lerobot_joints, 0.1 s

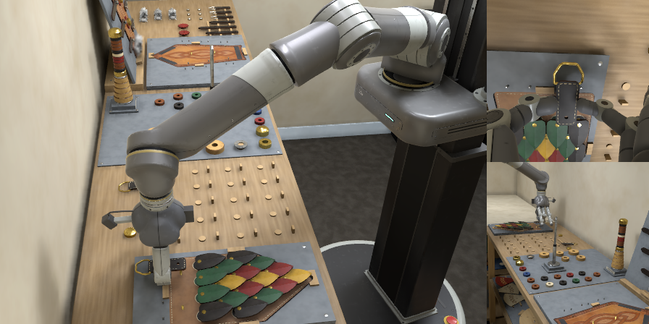R joints -34 67 -33 62 12 72 85, 734 196 58, -1 -5 -100, -23 -97 5, 24, tips 0 -26 158, 30 118 163, 0 22 160, -30 115 165. Torso joints 830. Base. Camera 864 953 861, -30 -75 -59, -93 36 2
{"j1.pos": -33.9, "j2.pos": 66.7, "j3.pos": -33.5, "j4.pos": 61.9, "j5.pos": 12.1, "j6.pos": 72.1, "j7.pos": 85.1, "grip.pos": 16, "thumb_x.pos": 0.0, "thumb_y.pos": -25.5, "thumb_z.pos": 157.8, "index_x.pos": 30.3, "index_y.pos": 118.0, "index_z.pos": 162.9, "middle_x.pos": 0.0, "middle_y.pos": 21.7, "middle_z.pos": 160.1, "ring_x.pos": -30.3, "ring_y.pos": 114.8, "ring_z.pos": 164.6, "t1.pos": 829.9, "forward.pos": 0.0, "left.pos": 0.0, "turn_left.pos": 0.0}

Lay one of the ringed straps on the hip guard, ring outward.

{"j1.pos": -35.0, "j2.pos": 71.0, "j3.pos": -33.7, "j4.pos": 52.8, "j5.pos": 10.5, "j6.pos": 77.2, "j7.pos": 88.9, "grip.pos": 13, "thumb_x.pos": 0.0, "thumb_y.pos": -23.8, "thumb_z.pos": 157.0, "index_x.pos": 30.3, "index_y.pos": 119.5, "index_z.pos": 162.0, "middle_x.pos": 0.0, "middle_y.pos": 19.6, "middle_z.pos": 159.0, "ring_x.pos": -30.3, "ring_y.pos": 114.6, "ring_z.pos": 164.7, "t1.pos": 829.9, "forward.pos": 0.0, "left.pos": 0.0, "turn_left.pos": 0.0}
